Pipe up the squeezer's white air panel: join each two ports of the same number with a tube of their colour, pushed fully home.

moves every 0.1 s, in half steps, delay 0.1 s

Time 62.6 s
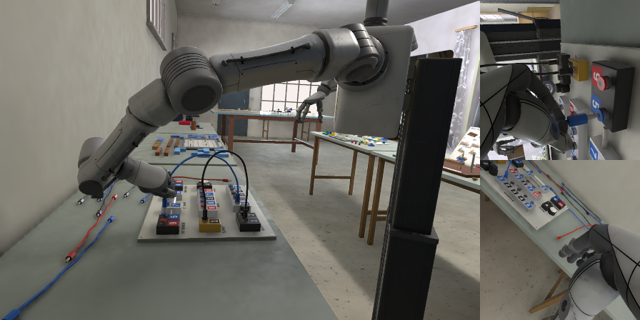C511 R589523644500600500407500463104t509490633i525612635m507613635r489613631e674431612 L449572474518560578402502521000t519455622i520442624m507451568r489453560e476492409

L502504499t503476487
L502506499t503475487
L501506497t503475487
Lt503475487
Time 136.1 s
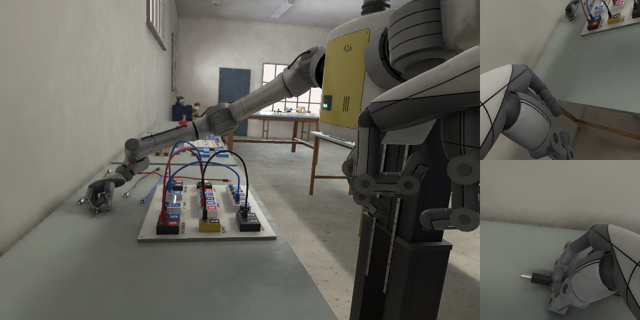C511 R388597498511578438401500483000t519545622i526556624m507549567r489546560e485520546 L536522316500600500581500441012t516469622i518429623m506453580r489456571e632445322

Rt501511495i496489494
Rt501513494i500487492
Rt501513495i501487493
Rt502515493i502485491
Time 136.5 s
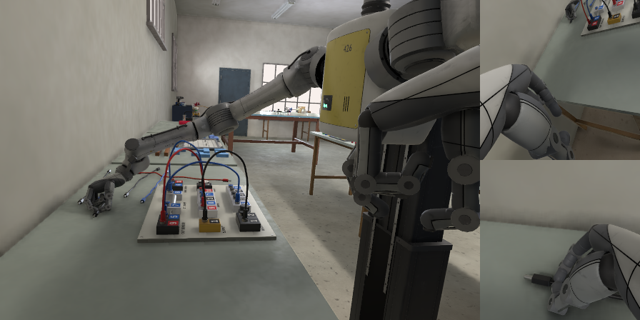C511 R388597498511578438401500483000t519544623i520558625m507549567r489547560e485520546 L536522316500600500581500441012t516469622i518429623m506453580r489456571e632445322

Rt502518492i503482489
R504488503502498499500t503521489i504479486
R504466503505496502500t503523488i505478485e494470528
R506440504516490505500t503522489i505479486e489448550
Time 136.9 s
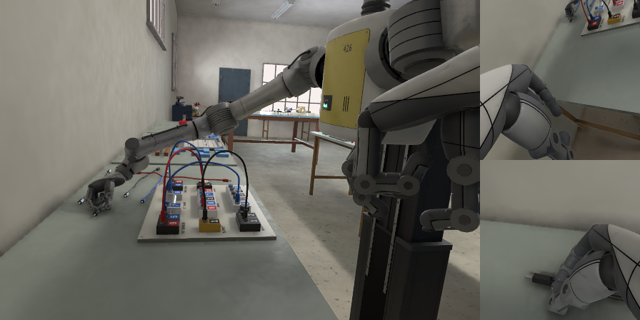C511 R388596498511579439402501482000t519545622i519557624m507549567r489547560e485519547 L536523316500600500581500441012t516469622i518429623m506453580r489456571e632445322

R516422505526480507500t502518492i504482489e490424559
R527418504537472511500t502520490i504480487
R532416506543468514500t503523488i505478485
R536422504547466517500t503525487i505476483
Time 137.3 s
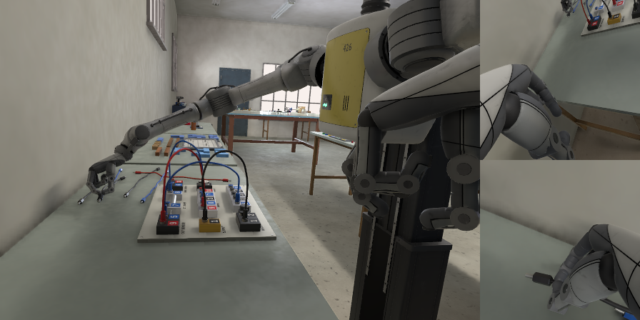C511 R392581500513591461406499467000t519545622i520557624m507549567r489547560e483503560 L536522316500600500581500441012t516469622i518429623m506453580r489456571e632445322

R536426504547464521500t503525487
R538432503544464525500t503524487
R540436504541464528500t503524487
R544438503539462529500t503524487
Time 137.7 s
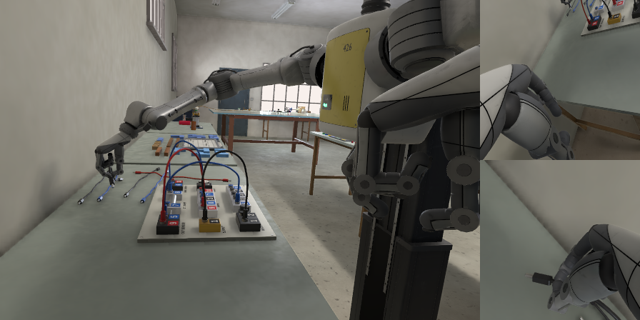C511 R399566502502600496417500444000t519545622i520557624m507549567r489547560e484487569 L536522316500600500581500441012t516469622i518429623m506453580r489456571e632445322

R550440502536460531500t503524487
R558444500532458533500t503524487
R566448498529456535500t503524487
R572450497524456535500t503524487
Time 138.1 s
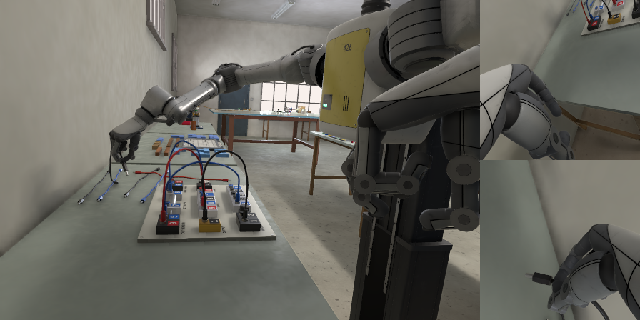C511 R409553502475595519438500422000t519545622i520557624m507549567r489547560e489480578 L536522316500600500581500441012t516469622i518429623m506453580r489456571e632445322

R579454496523454536500t503524487
R587456494518452536500t503524487
R592458492513450534500t503524487i505476483
R598460491508448534500t503524487
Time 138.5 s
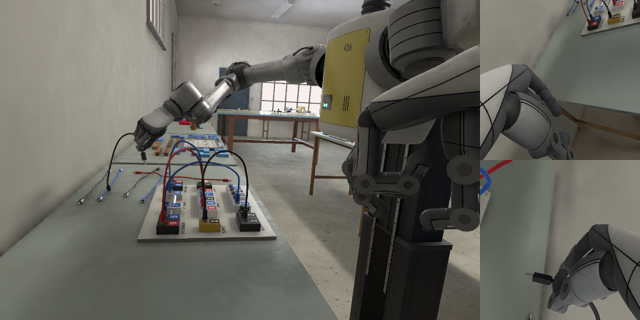C511 R426542501444580519468500405000t519545622i520557624m507549567r489547560e500477588 L536522316500600500581500441012t516469622i518429623m506453580r489456571e632445322

R602462489506446533500t503524487
R605466487502446530500t503524487
R609470485498444528500t503524487
R611474484497444524500t503524487
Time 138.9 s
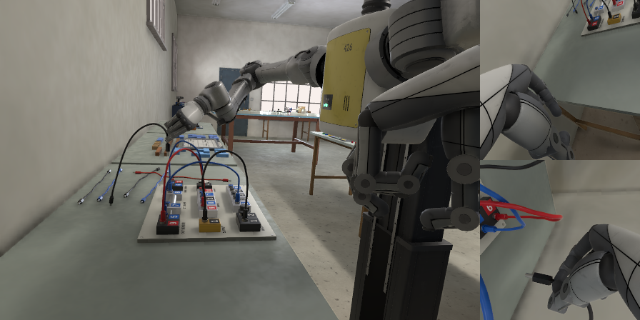C511 R447533496423564495507500400000t519545622i520557624m507549567r489547560e514475599 L536522316500600500581500441012t516469622i518429623m506453580r489456571e632445322

R611478484494444523500t503524487
R611484484491446522500t503524487
R611492484491446518500t503524487
R608506483491448513500t503524487
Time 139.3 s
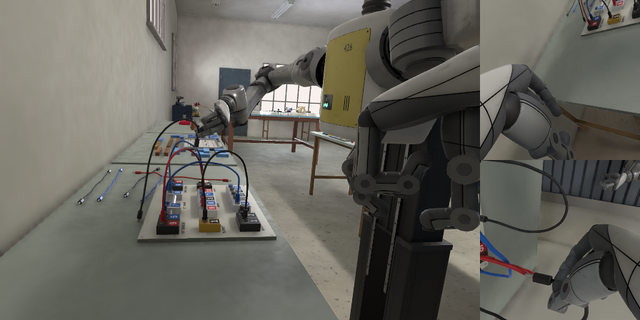C511 R472528491422549460546501411000t519545622i520557624m507549567r489547560e531477606 L536522316500600500581500441012t516469622i518429623m506453580r489456571e632445322

R605522483492452511500t503524487
R595546484497460504500t503524487
R577572488504472494500t503524487
R558590491510482488500t503524487
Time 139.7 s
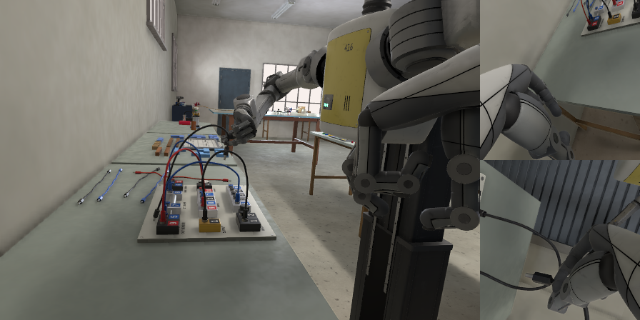C511 R494535486437544436571502430000t519545622i520557624m507549567r489547560e541485609 L536522316500600500581500441012t516469622i518429623m506453580r489456571e631445322

R542598494513490487500t503524487
R530596498513496487500t503524487
R522588500512498489500t503524487
R518574500510498493500t503524487
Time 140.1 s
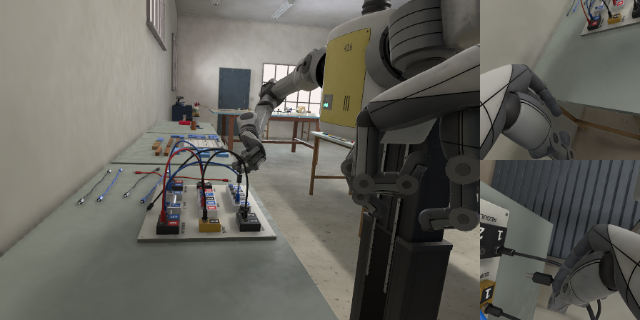C511 R503555484445554437575501434000t519545622i520557624m507549567r489547560e537493606 L536522316500600500581500441012t516469622i518429623m506453580r489456571e631445322

R514562502508498494500t503524487
R510550502t503524487
R505538502503500496500t503524487
R503524501t503522489i505478485
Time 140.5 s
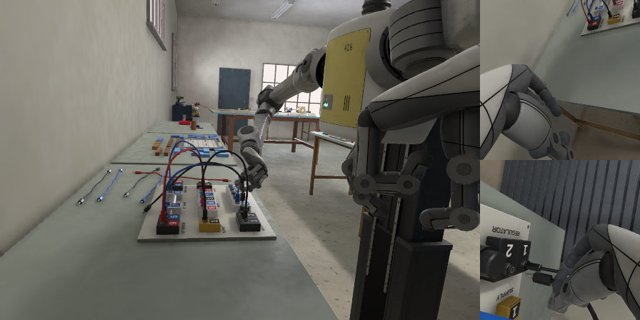C511 R505568484447559439576501435000t519545622i520557624m507549567r489547560e534500603 L536522316500600500581500441012t516469622i518429623m506453580r489456571e631445322

R501510502t502517492i504483489m500500499r500500499
Rt501511495i502488493
Rt501512495
Rt501512495
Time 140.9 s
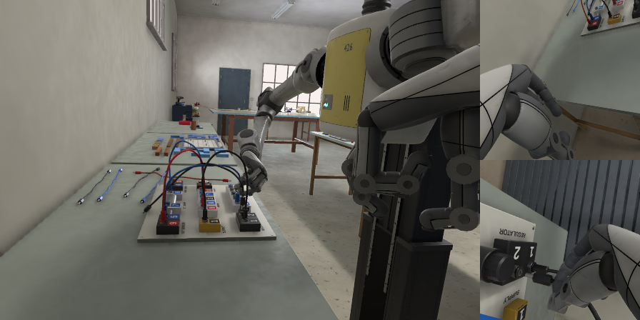C511 R505571484448559439576500435000t519545622i519557624m507549567r489547559e534502603 L536522316500600500581500441012t516469622i518429623m506453580r489456571e631445322

Rt501512495m500500501r500500501
Rt501512495
Rt501512495
R503500501t501512495
Rt501512495
Rt501512495
Rt501512495
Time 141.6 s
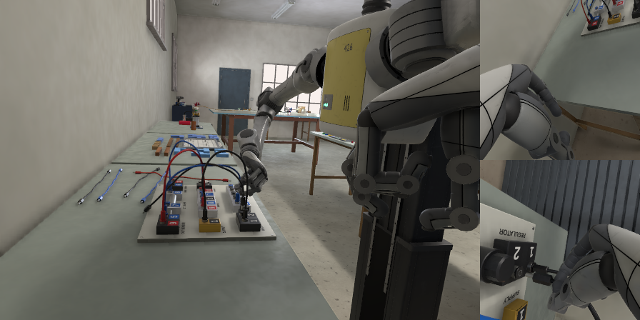C511 R505571484448559439576500435000t519545622i519558624m507549567r489547560e534502603 L536522316500600500581500441012t516469622i518429623m506453580r489456571e631445322

Rt501512495
R503500501507500501500t501512495
R503502501514500502500t501512495
R501504502512500501500t502513494i503486492
R501506502t502513494
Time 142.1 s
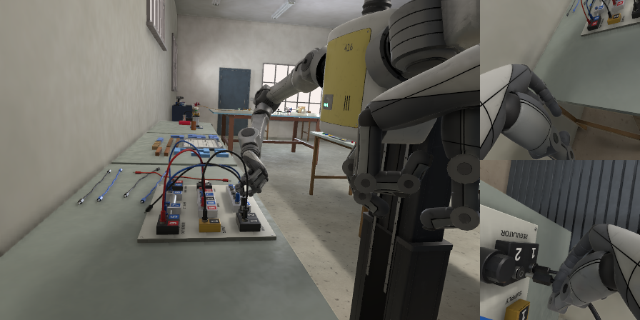C511 R505571484447562442576504435000t519545622i519558624m507549567r489547560e529499602 L536522316500600500581500441012t516469622i518429623m506453580r489456571e631445322

R504504503t501512495i502488493
R504504503t501512495
R502506504t501512495
R501506502t501512495
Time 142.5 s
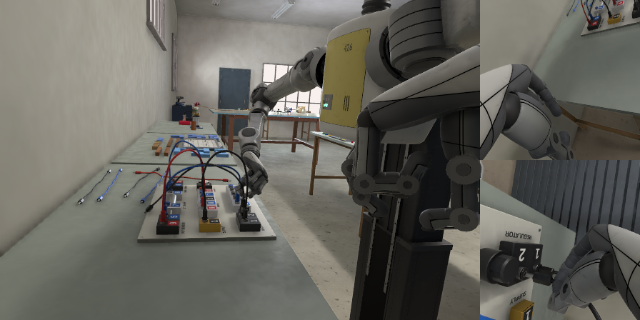C511 R505573484447563443576505435000t519545622i519558624m507549567r489547560e527498601 L536522316500600500581500441012t516469622i518429623m506453580r489456571e632445322

R501504502t501512495
Rt501512495
Rt501512495
Rt501512495
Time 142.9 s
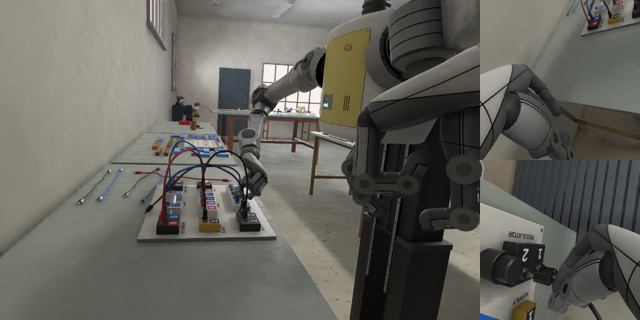C511 R505574484447563443576505435000t519545622i519558624m507549567r489547560e527499601 L536522316500600500581500441012t516469622i518429623m506453580r489456571e631445322

R503500501t501512495
R501506502t501512495
R501512502t501512495
R503514501t501513494i503486492
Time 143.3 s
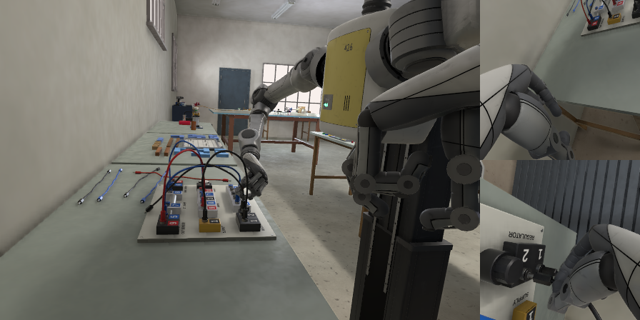C511 R505574484447563443576505435000t519545622i519558624m507549567r489547560e527499601 L536522316500600500581500441012t516469622i518429623m506453580r489456571e631445322

R503514501t501512495i502487493
R501516502t501513494i503486492
R499518503t502516493i504484490
Rt502518492i504482489
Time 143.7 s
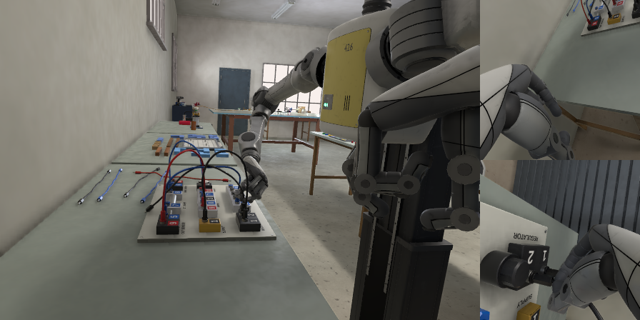C511 R506577484447563443576505435000t519545622i519557624m507549567r489547560e528502600 L536522316500600500581500441012t516469622i518429623m506453580r489456571e631445322

Rt502520490i504480487
Rt503523489i505478485
Rt503525487i505476483
Rt503525487
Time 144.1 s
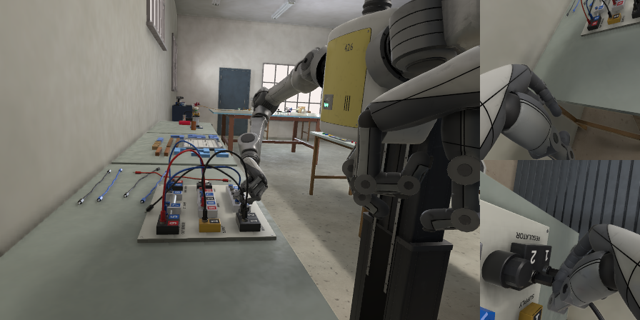C511 R505577484447563443576505435000t519545622i519557624m507549567r489547560e529502600 L536522316500600500581500441012t516469622i518429623m506453580r489456571e631445322

R501500502t503525487
R501492502t503524488i505477484
Rt501516492i503484489m500499503r500499502
R501496502t499499498i500500496m500500505r500497507
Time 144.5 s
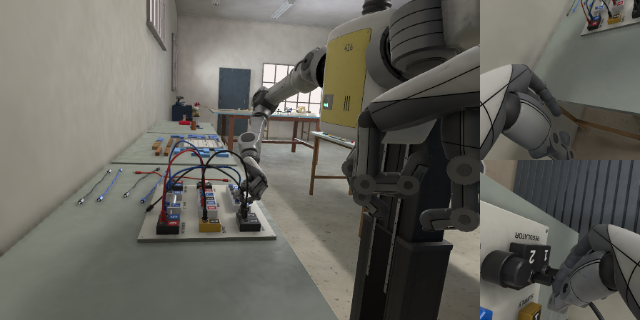C511 R505577484447564443576505435000t519545622i520557624m507549567r489547560e528501600 L536522316500600500581500441012t516469622i518429623m506453580r489456571e631445322

Rt498487500i499512499m499498510r500498506
Rt497484501i498513500m499498510r500498508
Rt497485501i498512501m500499507
Rt499494500i499504500
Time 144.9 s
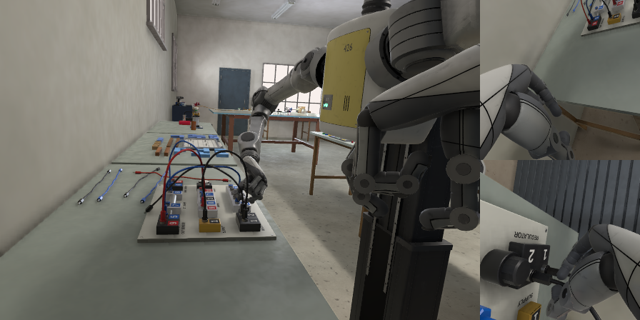C511 R505576484447563443576505435006t517535622i519567623m507547577r489544567e528501600 L536522316500600500581500441012t516469622i518429623m506453580r489456571e632445322

Rt500499500
R503498505t500502500i500498500r500500501
R512484514502498499500
R517466525502496499500
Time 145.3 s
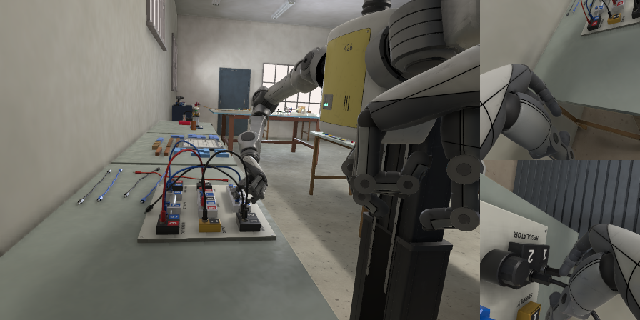C511 R505576484447563443576505435014t516530622i518572623m507547580r489543571e528501601 L536522316500600500581500441012t516469622i518429623m506453580r489456571e631445322

R508444534506488495500
R492426538511478490500e473404509
R461412529518466487500e445404489
R431408519526456485500e423420472
